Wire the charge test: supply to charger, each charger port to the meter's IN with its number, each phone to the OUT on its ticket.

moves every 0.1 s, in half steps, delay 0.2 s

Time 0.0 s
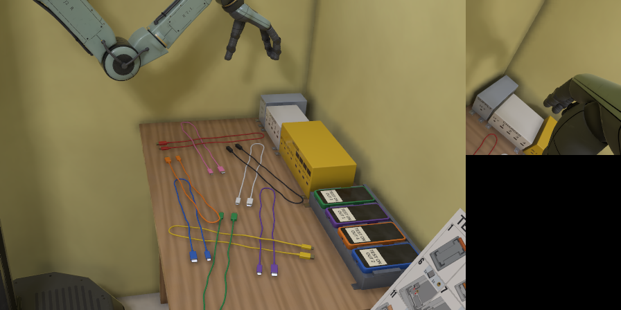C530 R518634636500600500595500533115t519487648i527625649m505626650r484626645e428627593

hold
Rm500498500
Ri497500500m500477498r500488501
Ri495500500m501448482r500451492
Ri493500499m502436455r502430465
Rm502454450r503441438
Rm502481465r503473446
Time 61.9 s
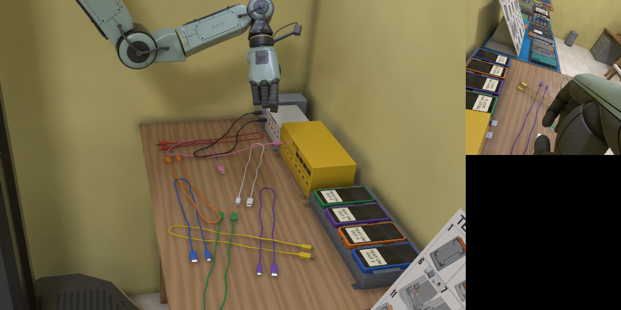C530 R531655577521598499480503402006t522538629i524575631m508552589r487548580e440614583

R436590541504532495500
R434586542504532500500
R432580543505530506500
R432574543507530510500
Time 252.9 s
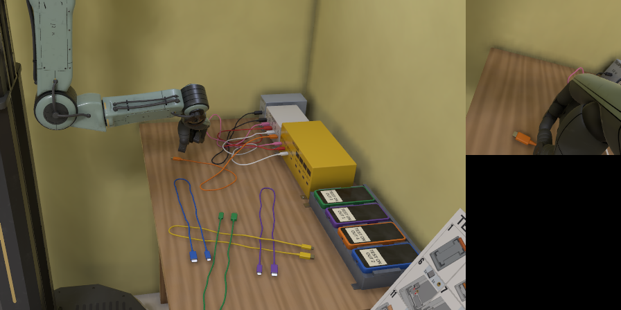C530 R471700603480598504524500597000t522549628i525562630m508552578r487550570e397643549

R500502500t500495499i500507500m500500507r500499507
R500504500499498498500t500489501i499513502m500500510
R500504500499496498500i499512502m499501509r500499507
R500508500500492496500i498506501m499501506r500499505
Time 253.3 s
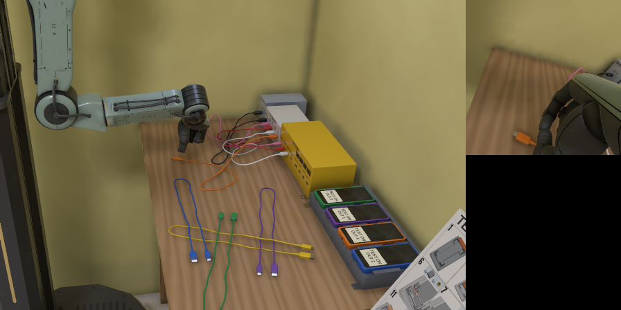C530 R471701603481598504522501598000t522544627i526568630m508551584r487549574e397643549

R500512500499488494500t500499500
R500520500497484490500i499499500r500500502
R500528500498482488500t500501500
R499530498500486491500
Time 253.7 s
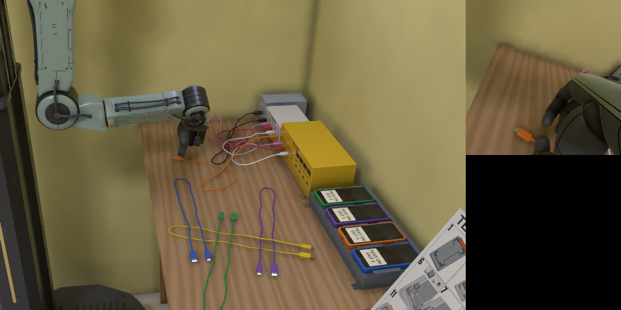C530 R471703603484599502515501599006t522538628i524575631m507552589r487548579e398643549

R500524500500490496500
R500518500t500501500
R500512500501498497500
R500506500
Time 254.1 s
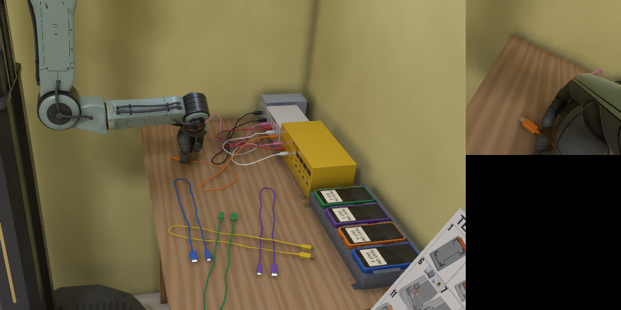C530 R471709603490599500505501600005t522539629i524574631m507552589r487548580e399643549

R500502500
hold
Rt500502500i500498500
Rt500504500i500496500
hold
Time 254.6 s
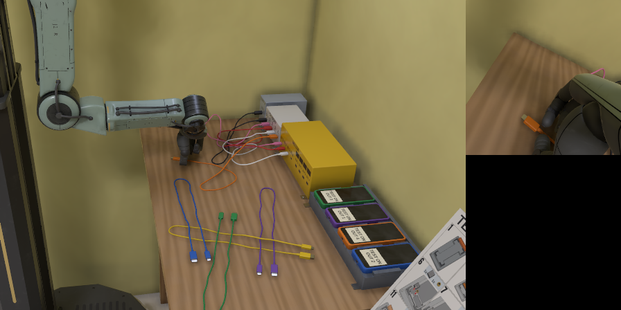C530 R471710603491600500505500600005t522540629i524574631m507552589r487548580e398643549

Rt500503500i500496500
Rt500503500i500496500
Ri501496500
Rt500503500i501496500
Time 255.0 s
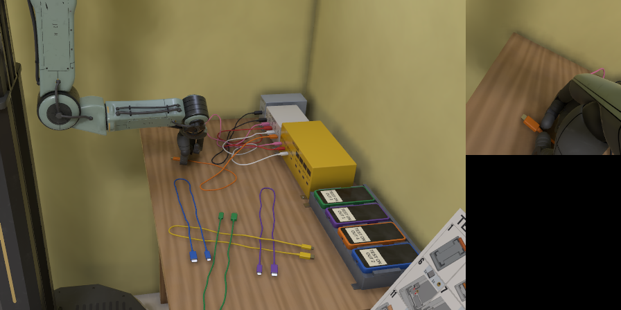C530 R471710603491600500505500600000t522544629i524570631m508552589r487548580e398643549

Rt500504500i501496499
R500494500
R500484500t500499500i500500499
R500474500t501506496i501493496m500500498r500500498
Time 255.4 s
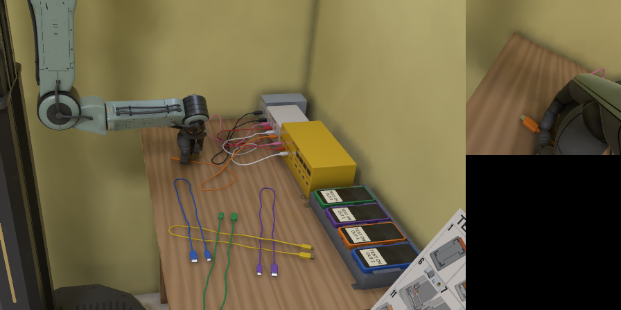C530 R471710603491600500505500600000t522548629i525565631m508552589r487548580e398643549

R500464500t502514492i502486492m501500496r500500496
R500462500t503519488i503482488
R500470500t503518489i503484489m500500496r500500496
R500482500i502484489m500500496r500500497
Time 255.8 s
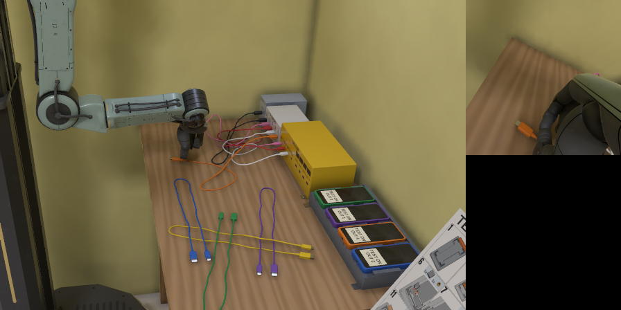C530 R471705603491600500505500600000t522549628i526563629m508552587r487548578e398643548

Rm500500496r500500497
Rt503515490i503486491m500500496r500501497
Rt502511493i502490494m500500496r500501497
Rt502506496i502494497m500500496r500501497
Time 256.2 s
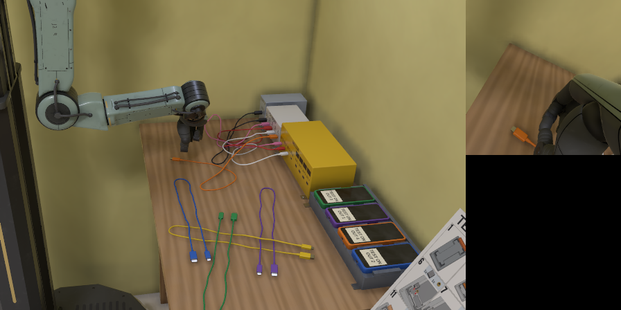C530 R471700603491600500505500600000t522550628i526562629m508552582r487548573e398643548

Rt502504496i502496497m500500499r500500499
R500502500t501499498i501503499m500500502r500499503
R500504500500502500500t500492500i498510501m500500510r500499507
R499504498503504501500t499490502i497512503m500500511r500500508
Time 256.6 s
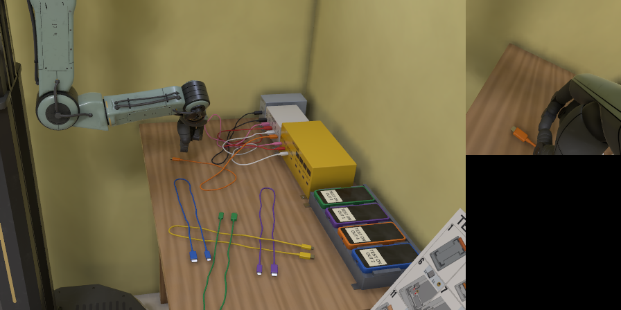C530 R471700603491600500505500600000t522549628i527562629m508552578r487550570e398643548

R499508498504504500500t499492502i498508502r500500506
R498514496506506499500t500497501
R496522497508508498500i499500500
R496528497509510500500t501501500i500499500
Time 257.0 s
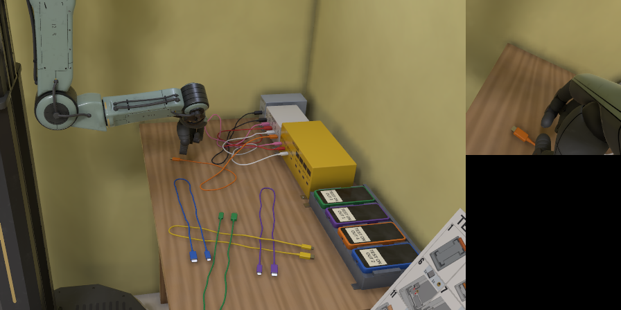C530 R471702603491600503508498600005t522539628i525574631m508552589r487549579e396643548

R498528496508510498500
R499526498506506499500t500502500i500499500
R497522499i500499500
R500514500502502499500
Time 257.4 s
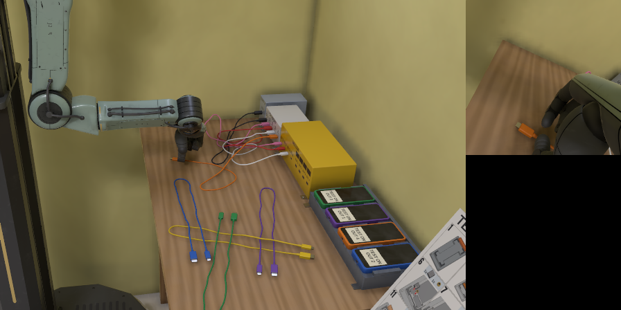C530 R471707603492599509514492599004t522540628i524573631m508552589r487548579e393642548

R500510500i500499500
Ri500499500
hold
hold
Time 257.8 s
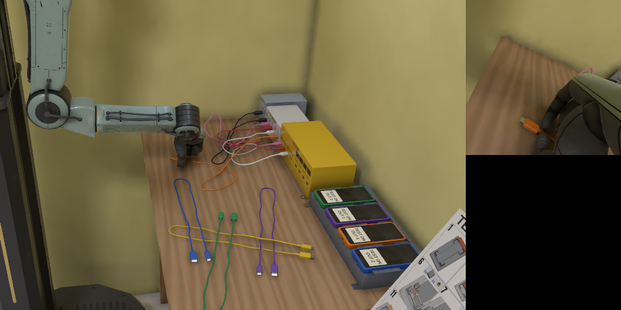C530 R471711603492599511516490598002t522541628i524572631m508552589r487548579e393642548

hold
Rt500501500i500498500
R500502500t500504500i500495500
Ri500495500
Rt500504500i501495500
Rt500503501i501495500
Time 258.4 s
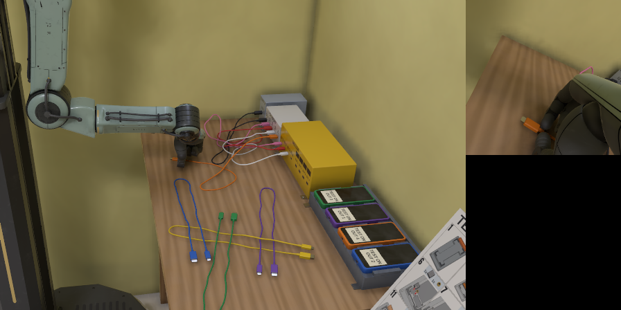C530 R471711603492599511515490598000t522544628i524568631m508552589r487548579e393642548

Rt500503500
R500498500t500501500i500499500
R502490499t500504498i500495497m500500499r500500499
R503478501498500501500i501495497m500500498r500500498
